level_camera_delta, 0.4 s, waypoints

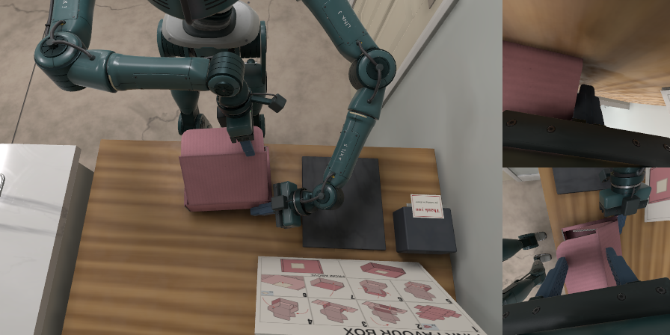R -23 705 309, 16 97 -16, 6 -17 -98, 60. L -10 887 176, -82 56 -5, 5 -1 -100, 0. Base. Camera 920, -2 95 32, 100 3 0

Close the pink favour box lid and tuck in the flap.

R500537491500500500499 L500501500500500500500 B500500500
